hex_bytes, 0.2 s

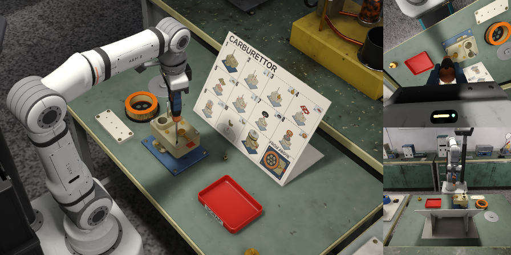R -49 1009 1033, 0 100 0, -32 0 95, 31. Base. Camera 1292, 0 73 68, 100 0 0

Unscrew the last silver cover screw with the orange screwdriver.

7FB81280481580AD70FFF800800800
